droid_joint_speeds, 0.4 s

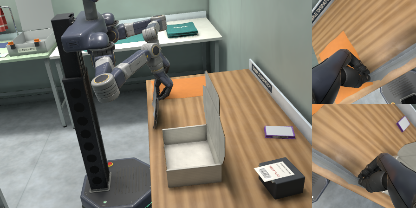R joints 79 87 -79 125 84 -92 47, 328 -268 176, -41 1 -91, 91 -3 -41, 0, tips 14 40 124, 21 51 126, 3 49 126, -12 47 121, -28 49 109. L joints 8 93 -85 106 81 -96 95, 335 -37 176, -40 2 -91, -91 2 40, 0, tips 16 -38 125, 21 -51 126, 5 -51 126, -12 -47 122, -28 -49 109. Torso joints 558. Base. Camera 312 -1643 860, 0 88 -47, 99 -5 -10

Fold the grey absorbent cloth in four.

[-0.31, -0.34, -0.41, -0.47, -0.64, 0.37, -0.13, 1.00, 0.000, 0.000, 0.000, 0.000, 0.000, 0.000, 0.000, 0.000, 0.000, 0.000, 0.000, 0.000, 0.000, 0.000, 0.000, 0.04, -0.29, -0.30, -0.41, -0.50, 0.37, -0.39, 1.00, 0.000, 0.000, 0.000, 0.000, 0.000, 0.000, 0.000, 0.000, 0.000, 0.000, 0.000, 0.000, 0.000, 0.000, 0.000, 0.002, 0.000, 0.000, 0.000]
